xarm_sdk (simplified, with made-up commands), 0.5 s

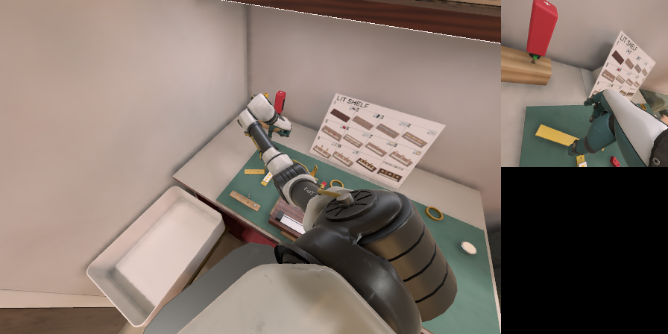R 467 -538 131, 0 0 -100, -28 -96 0, 55, tips 15 -1 126, 19 98 126, 5 40 81, -10 40 66, -21 39 59. Base. Head -38 52. Camera 54 -51 711, 48 -38 -79, -61 -79 0
arm.set_servo_cartesian([467.3, -538.2, 131.3, 179.7, 0.2, -16.1])
arm.set_gripper_position(484)
arm.move_thumb(15.4, -0.6, 125.7)
arm.move_index(19.3, 97.8, 126.5)
arm.move_middle(5.5, 40.2, 81.5)
arm.move_ring(-10.0, 39.9, 65.6)
arm.move_little(-21.2, 39.5, 59.2)
base.move(0.0, 0.0, 0.0)
head.move(-37.9, 51.9)

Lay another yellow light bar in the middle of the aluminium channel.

arm.set_servo_cartesian([465.0, -537.7, 129.2, 179.9, -0.8, -16.1])
arm.set_gripper_position(486)
arm.move_thumb(14.9, 4.3, 124.1)
arm.move_index(14.6, 87.5, 125.6)
arm.move_middle(5.8, 43.2, 75.1)
arm.move_ring(-10.1, 39.9, 65.7)
arm.move_little(-21.0, 39.5, 59.3)
base.move(-0.2, 0.1, 0.0)
head.move(-37.8, 52.0)
